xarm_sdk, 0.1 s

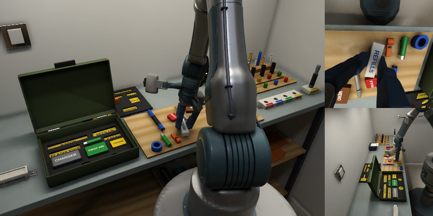R 450 -133 904, 4 15 -99, 27 95 15, 25. Base. Camera -265 309 1572, 73 -37 -57, -44 -90 2
arm.set_servo_cartesian([450.3, -133.0, 903.6, 171.3, -0.2, 163.9])
arm.set_gripper_position(237)
base.move(0.0, 0.0, 0.0)

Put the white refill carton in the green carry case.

arm.set_servo_cartesian([459.9, -107.0, 938.5, 173.2, -0.4, 175.9])
arm.set_gripper_position(213)
base.move(0.0, -0.1, 0.0)
